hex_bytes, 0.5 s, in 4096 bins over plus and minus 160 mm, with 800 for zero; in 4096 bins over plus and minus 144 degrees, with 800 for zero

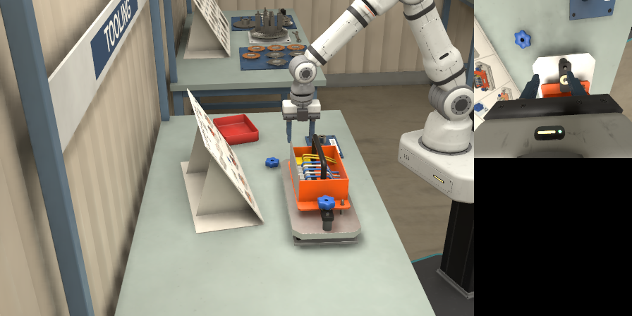R 173 770 1566, -1 100 1, 100 1 1, 56. Camera 905, -1 47 88, 100 3 0

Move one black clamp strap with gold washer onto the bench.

71990F9E58008008007EB
